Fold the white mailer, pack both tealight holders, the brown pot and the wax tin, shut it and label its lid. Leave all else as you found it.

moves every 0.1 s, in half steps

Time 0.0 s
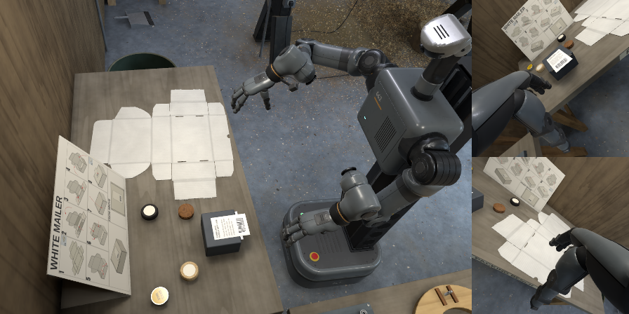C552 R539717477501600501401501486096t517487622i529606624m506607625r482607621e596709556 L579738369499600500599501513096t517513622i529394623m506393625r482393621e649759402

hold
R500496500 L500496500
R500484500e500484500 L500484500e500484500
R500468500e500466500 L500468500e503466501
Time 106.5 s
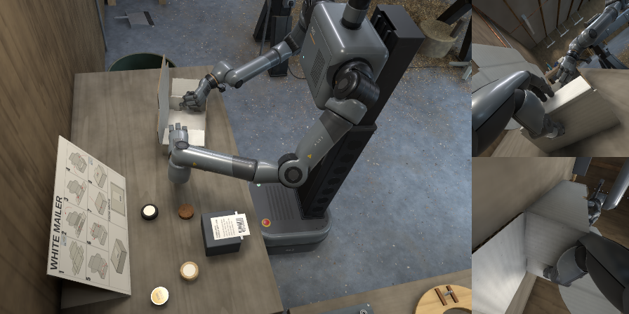C552 R474762523409542499501499400000t515536623i524549624m506545564r486543556e591724590 L477753465493581558510559420057t518491624i527418625m506417624r484417621e566713408

L488504519499514498500t499498500m500501500
L492504507
L494504501500500500500t500495500i500502500r500505500
Lt500492500i500504500m500502500
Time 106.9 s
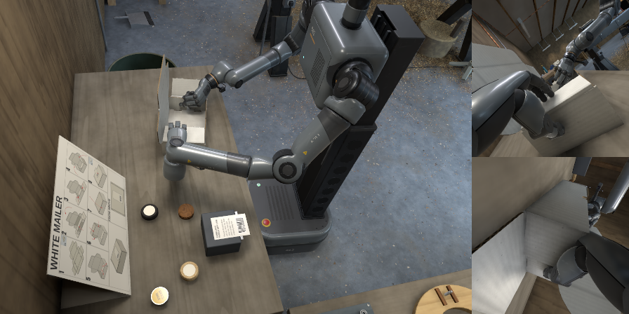C552 R474762523409542499501499400000t515536623i524549624m506545564r486543556e591724590 L477753466495581559507559419056t517490624i527418625m506417624r484420621e562711411

Lr500505500
L494508501497500499500m500502500r500503500
L496512500493500500500i500503500m500502500
L493516500489502502500t500493500r500502500
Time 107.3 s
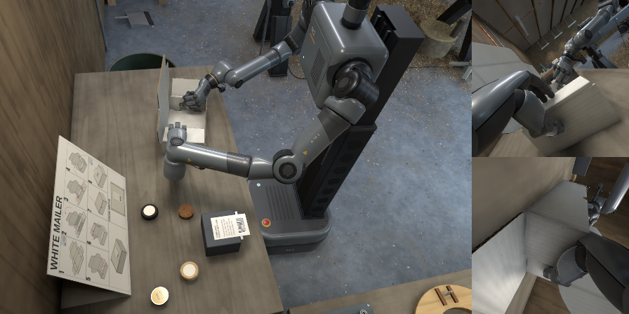C552 R474762523409542499501499400000t515536623i524549624m506545564r486543556e591724590 L477754466495583556507556417050t518486624i527421625m506419625r485423621e562711410

L493520500490506506500i500504500m500503500r500502500
L493522500488508512500t499495499i500505499r500503500
L491520501487510513500t499495499i500506499m500503499r500503500
L491514501492508510500m500503499r500503500
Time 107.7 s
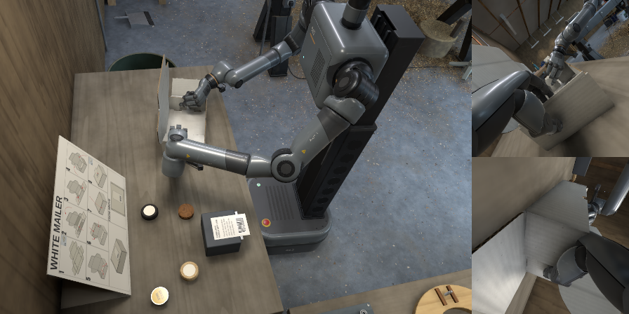C552 R474762523409542499501499400000t515536623i524549624m506545564r486543556e591724590 L476757465491587549497549413043t517482623i526424624m506422624r485426621e561710411

Lt500496500i500505500m500503500r500503500
hold
Lt499496500
Lt499495500i500505500m500502500r500502500
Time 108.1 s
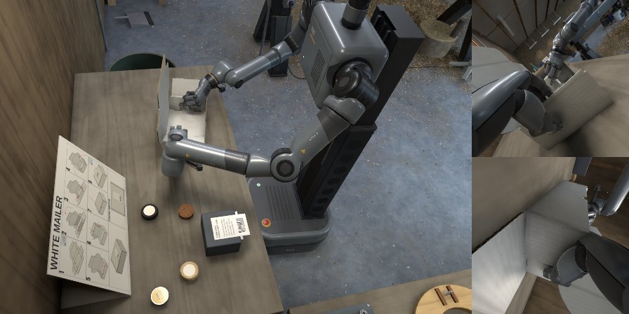C552 R474762523409542499501499400000t515536623i524549624m506545564r486543556e591724590 L476757465490587549496549413040t517481623i526425625m506425624r485429621e560710411

L494508501496498505500e505498490
L496514500491498512500
L496518500487498517500t499496499
L496520500486496520500t499495499i500505499m500502500r500502500
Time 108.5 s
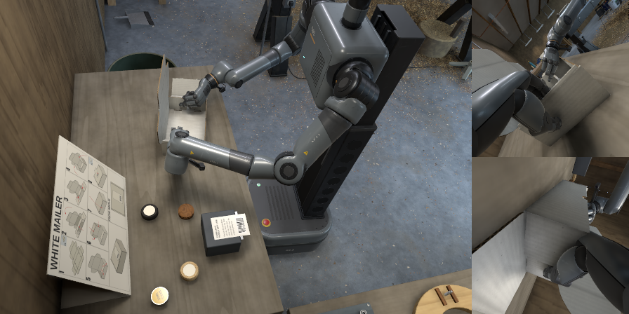C552 R474762523409542499501499400000t515536623i524549624m506545564r486543556e591724590 L476759465481589542493541409035t517478623i526427625m506426624r485430621e563710409

L495520499485496521500i500505499m500503500
L496522498485496521500t500496500i500505499r500502500
L495518499489496516500t500496500i500505500m500502500r500502500
Lt501495499i500505499m500502499r500502500
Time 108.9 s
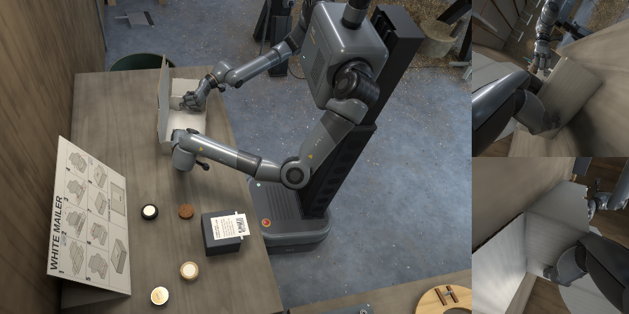C552 R474762523409542499501499400000t515536623i524549624m506545564r486543556e591724590 L475762464468589533491532406028t516475623i526430624m506429624r486433621e568713406

Lt501493499i500506499m500503500r500502500
Lt501493499i500507499m500503500r500502500
Lt500492499i500507499
L496506500498500501500t500491498i499509498m500503499r500502500
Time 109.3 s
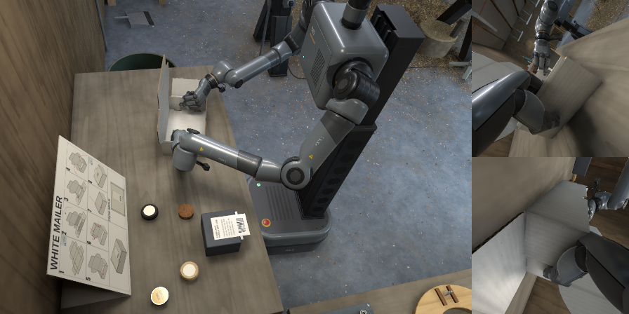C552 R474762523409542499501499400000t515536623i524549624m506545564r486543556e591724590 L475762464468589533491532406024t516473623i526431624m506432624r486435621e569713406

L495512499496500505500t501489498i499510498m500503499r500502500
L495516499492498510500t501489497i499511497m500503499r500502500
L495516499492496510500t501488497i499512497m500503499
L493518500492496507500t501488497i499512497m500504499r500502500
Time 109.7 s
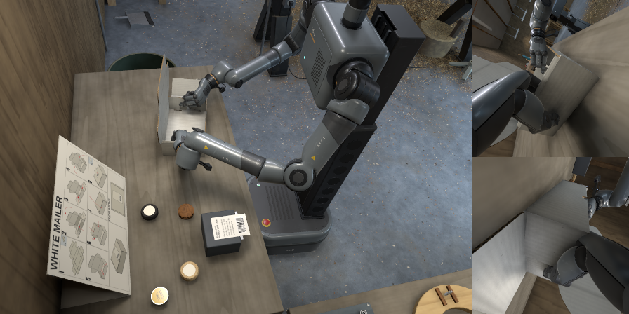C552 R474762523409542499501499400000t515536623i524549624m506545564r486543556e591724590 L475763463462588528490527404019t516469622i525433624m506434623r486437621e571713405

L493516500t502488497i499512497m500504499
L493516500498500501500t502487496i499512497r500502500
L493520500t503486496i499512497m500504499r500504499
L493526500
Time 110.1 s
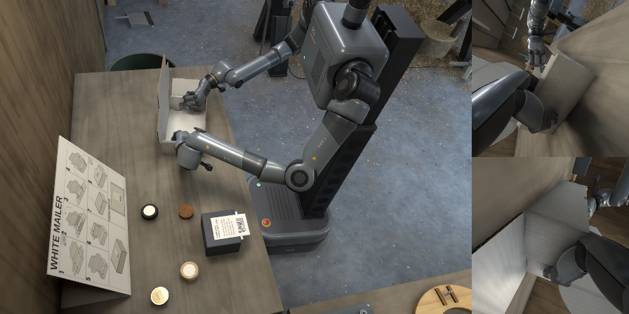C552 R474762523409542499501499400000t515536623i524549624m506545564r486543556e591724590 L475764463460587527490525404014t516467621i525436624m506436623r486438621e572714404

L492530502t503486496i499512497m500504499r500504498
L492532502
Lt504485496i499511497r500504499
Lt503483494r500502500
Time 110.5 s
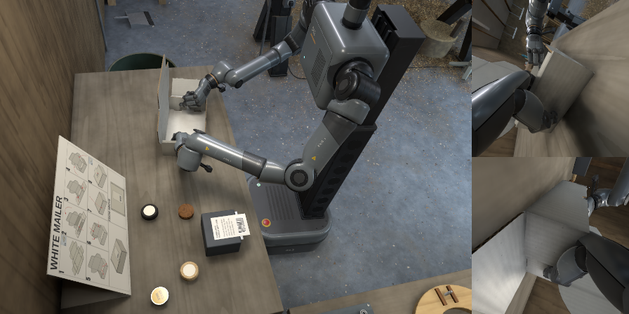C552 R474762523409542499501499400000t515536623i524549624m506545564r486543556e590724590 L475765463459587527490525404011t516465621i525438623m506438623r486439620e572714405

Lt504482494
Li499511496r500503499
L494522506t504482493m500503499
L494528506t504481493i499512496
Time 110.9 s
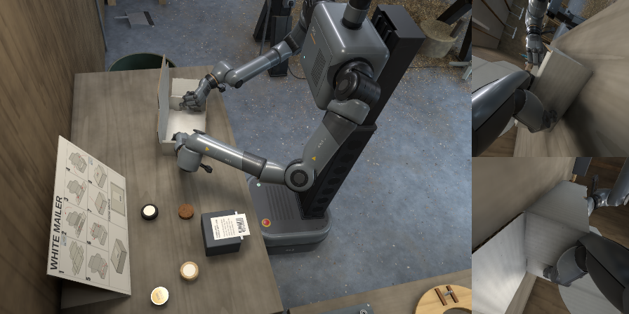C552 R474762523409542499501499400000t515536623i524549624m506545564r486543556e590724590 L475765462459587527490525404009t515464620i525439623m506438623r486439621e572714405

L496536505t504481493
L496538505t505481493i499512496m500503499
Lt505481493i499512496
Lt505480492i499513496m500504499
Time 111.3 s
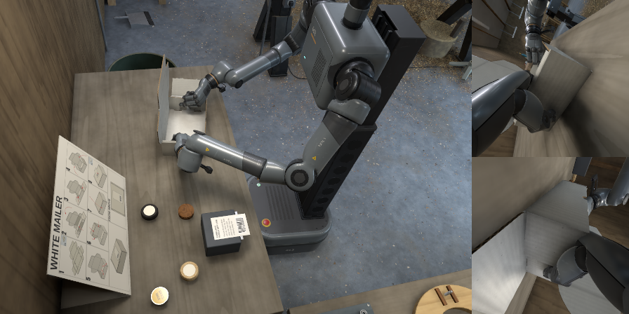C552 R474762523409542499501499400000t515536623i524549624m506545564r486543556e590724590 L475766462459587526491525404006t515462620i525440623m506439622r486439620e572714405

hold
Lt506479491i499513495r500504499
hold
Lt506477490i499514494m500504498
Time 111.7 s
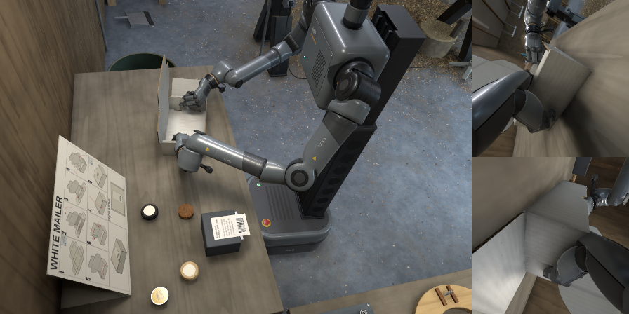C552 R474762523409542499501499400000t515536623i524549624m506545564r486543556e590724590 L475766462459587526491524403005t514461619i525441623m506440622r486440620e572714405

hold
L496538505t506476489i499514494m500504498r500504499
hold
L496538505
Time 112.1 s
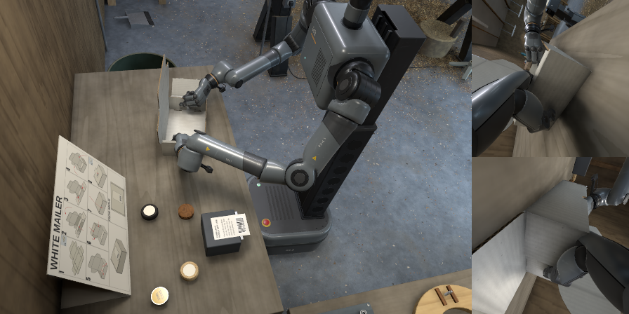C552 R474762523409542499501499400000t515536623i524549624m506545564r486543556e590724590 L475766462459588525492524403003t514461619i525442622m506440622r486440620e572714405

hold
hold
L490534503494500509500t506478490i499512495m500503499r500503499
L486530504485494521500t505485495i499509497m500501500r500502499
L485530507482492525500t504490498i500506499m500500501
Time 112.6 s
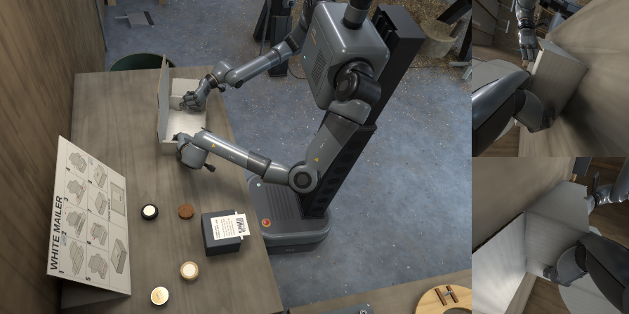C552 R474762523409542499500499400000t515536623i524549624m506545564r486543556e590724590 L474767462450585517493516401003t515460619i525440623m506439622r486439621e575715404

L484530508484492524500t504494500i500505499m500499501r500502499
L485532507484492524500t502496500i500504499
L486536508486492523500t501498500i500504499m500499500r500502499
L491538508490492518500t500495499i499507499m500503500
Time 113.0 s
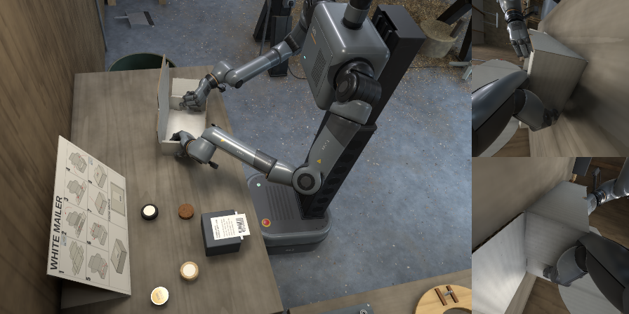C552 R474762523409542499501499400000t515536623i524549624m506545564r486543556e590724590 L472766462439579506497506400007t518464621i525442623m506438623r486440620e579717404

L492536502t500493498
R496534505 Lt500493498i500503499
L493536500r500499501
R496534505 Lt500494498i500502499
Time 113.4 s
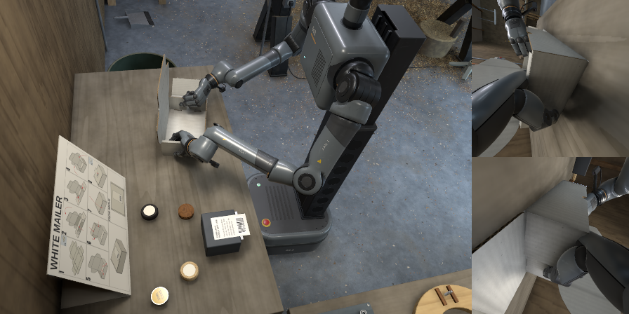C552 R474762523409542499500499400000t515536623i524549624m506545564r486543556e591724589 L472766462438578505499505400006t518464622i525442623m506440623r486440620e580718405

L495536499
Lt500495499i500502500r500501500
L493540497t500496499i500501500m500499500
L493542497
L494544494t499497499
L494546494
hold
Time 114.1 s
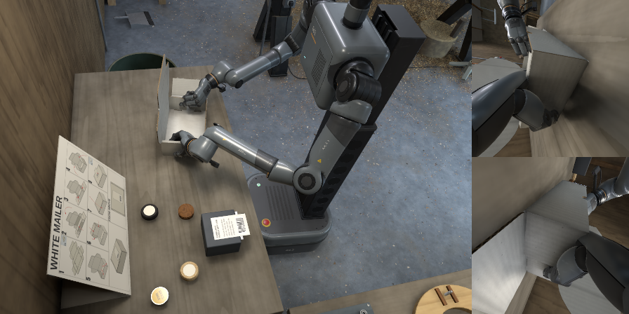C552 R474762523409542499500499400000t515536623i524549624m506545564r486543556e591724589 L472767462438579505499505400007t517465622i525442623m506439623r486440621e580718405

Lt500497500
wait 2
L494528494t501487496i500506498m500503499r500502500
L494514494t503475489i499513495m500507498r500503499
L492512495t505467483i499518492m500509497r500505498
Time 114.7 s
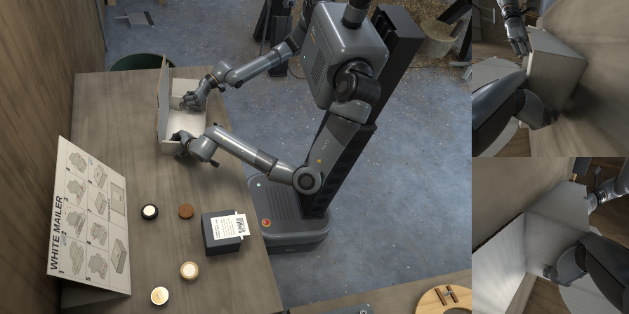C552 R474762523409542499500499400000t515536623i524549624m506545564r486543556e591724589 L472767462439579504499505400005t517463622i524442623m506441623r486441621e580718404

L494512494m500508497r500505498
Lt504467482i498519491m500509496
Li498520491
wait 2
L494516494t504473487i499516493m500507497r500504499
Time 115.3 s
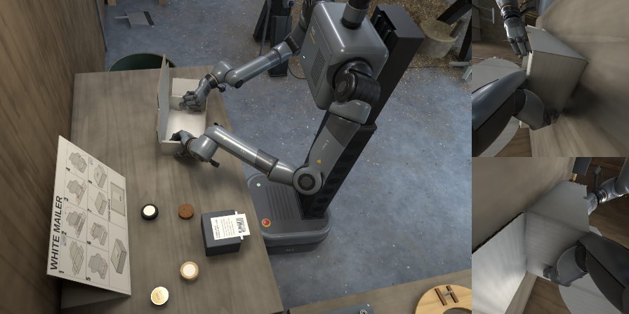C552 R474762523409542499500499400000t515536623i524549624m506545564r486543556e591724589 L472766462438578504499504400003t517462622i524443624m506442623r486441620e580718404

L494520494t502479491i499513495m500505498r500503499
L494524494t502483493i499510496r500502499
L494528494t501485495i499509497m500504499
L492532495t501487495i499507497m500503499
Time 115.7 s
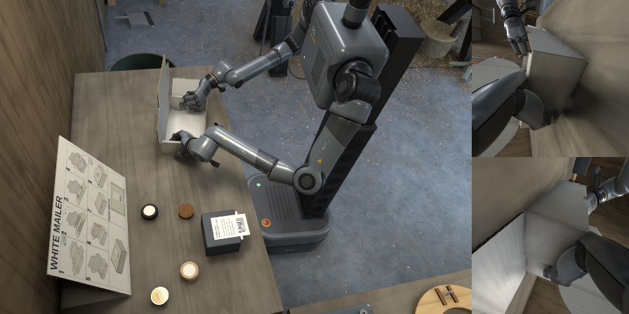C552 R474762523409542499500499400000t515536623i524549624m506545564r486543556e591724589 L472767462438578504500505400004t517463622i524443624m506442623r486441621e580718404

L494536494t501488496i499507498m500502499r500501500
L494536494t501489496i500506498
Lt501490497i500505499
Lm500502500
Lt501490497
Lt501491498i500504499m500501500
L494538494t501492498
L494542494t501493498i500503499
L494544494t501494498
hold
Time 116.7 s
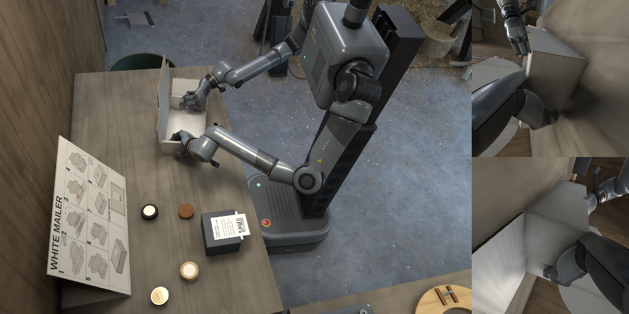C552 R474762523409542499500499400000t515536623i524549624m506545564r486543556e591724589 L472767463438578504500505400006t517465623i524443624m506442624r486441621e580718405

L493546492i500502499
hold
Lm500500499
Lt500494499m500499500
L494542494t501491498i500504499m500501500
L494528494t502479492i499511496m500505499r500503499
L493514492t505467483i499518492m500509496r500505498
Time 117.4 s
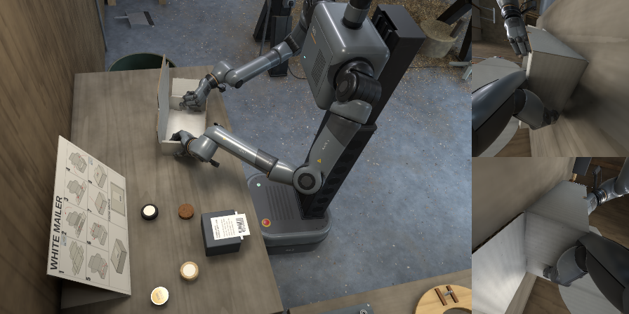C552 R474762523409542499500499400000t515536623i524549624m506545564r486543556e591724589 L472767462438579504500505400005t517464623i524443624m506442624r486442621e580718405

L494510494t505465481i498519491m500509496
Lt505465481i498521490m500510495
L494510494
hold
hold
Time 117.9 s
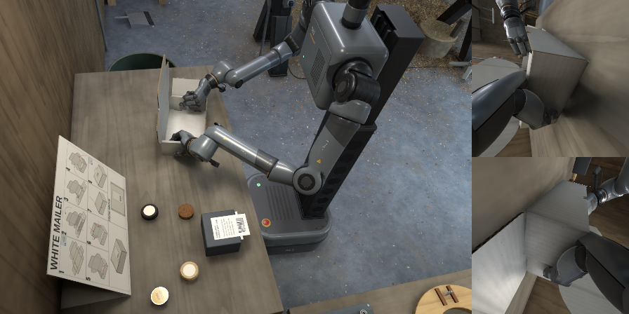C552 R474762523409542500500499400000t515536623i524549624m506545564r486543556e591724589 L472766462438578503499504400003t517463622i524443624m506442624r486442621e580718404

L494516494t504471486i499517493m500508497
L494520494t503477490i499513494m500506497r500503499
L494524494t502481493i499511496m500505498
L494528494t502484494i499510496m500504498r500502499
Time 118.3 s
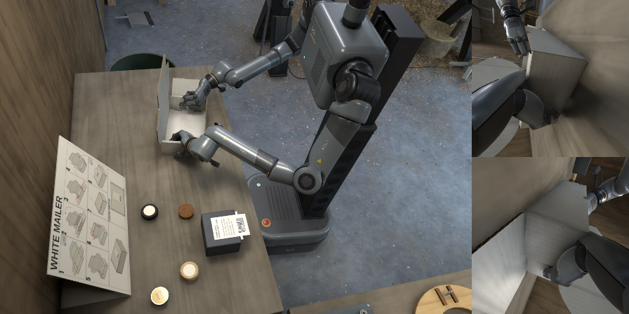C552 R474762523409542500500499400000t515536623i524549624m506545564r486543556e591724589 L472767462438578503500504400004t517463623i524443624m506442624r486442621e580718404

L494532494t502485495i499508497
L494536494t502486496m500503499
Lt501487496i499507498r500501500
Lt501488496i500506498m500502499
hold
Lt501489496
L494538494t501490497i500505498
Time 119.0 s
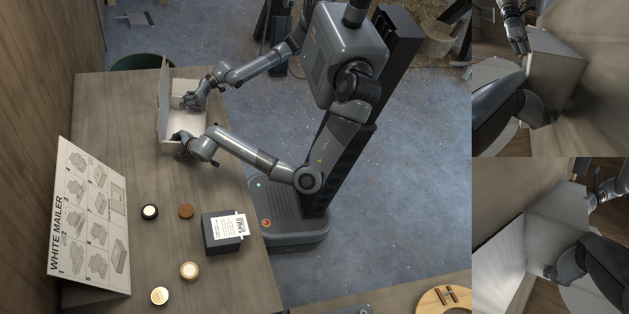C552 R474762523409542499500499400000t515536623i524549624m506545564r486543556e591724589 L472767463438578504500505400005t517464623i524443624m506442624r486442621e580718405

L494540494t501491497
L495542496t501492498i500504499m500501500
L493546497
Lt501492498i500503499
L494546494t501492498
hold
Lt501493498
hold
L494544494t501489497i500504499
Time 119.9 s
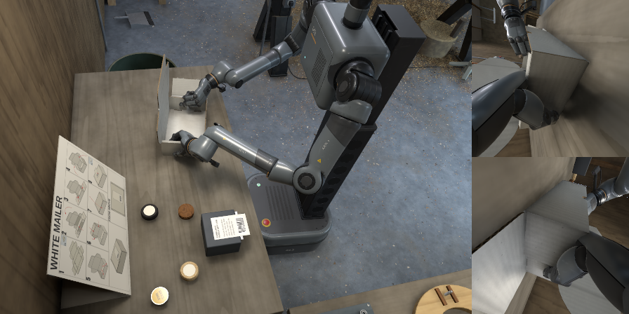C552 R474762523409542499500499400000t515536623i524549624m506545564r486543556e591724589 L472767463438579504500505400006t516465623i524444624m506442624r486442621e579718405

L494530494t503477491i499511496m500505498r500503499
L494514494t505465483i499518492m500509496r500505498
L493512497t506463480i498520490m500510495
L493512497t506463480i498521490m500510495
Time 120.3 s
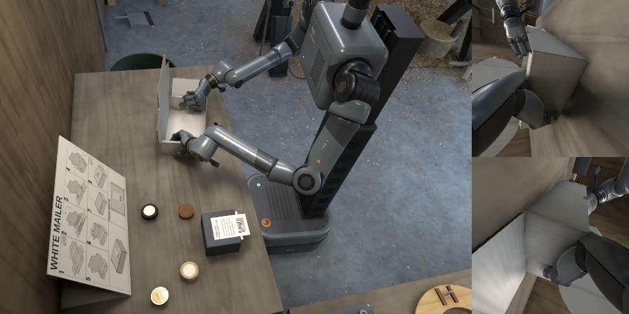C552 R474762523409542499500499400000t515536623i524549624m506545564r486543556e591724589 L472767462438579504499504400003t517463623i524444624m506443624r486443621e580718404

Lm500510495
L493512497
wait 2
L493516497t504469485i499517492m500509496
L493520497t503475489i499514494m500507497r500503499
L493524497t503479492i499511496m500505498
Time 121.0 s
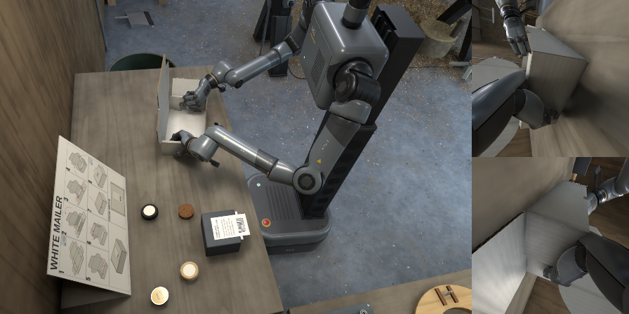C552 R474762523409542499500499400000t515536623i524549624m506545564r486543556e591724589 L472767462438578503500504400003t517463623i524444624m506443624r486443621e580718404

L493528497t502482493i499510496r500502499
L493532497t502484494i499509497m500504498
L493536497t502485495i499508497m500503499
Lt502486496i499507498r500501500
L494536494t502486496
